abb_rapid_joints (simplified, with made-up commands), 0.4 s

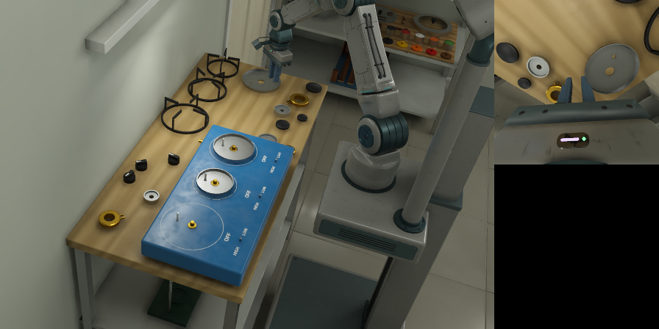R joints 46 36 5 98 -4 47 -87, 454 -360 87, -1 -1 -100, 74 -67 0, 17. Torso joints 538. Base. Camera 142 1412 1246, 15 -74 -66, -95 -29 11
MoveAbsJ [45.5,35.9,4.6,97.6,-4.4,46.7,-86.6], v10, fine, tool0;
g_MoveTo 16.7;
Set_torso [537.7];
Set_base [0.0,0.0,0.0];

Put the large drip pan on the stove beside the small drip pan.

MoveAbsJ [48.0,41.8,5.4,93.7,-5.9,44.7,-92.7], v150, fine, tool0;
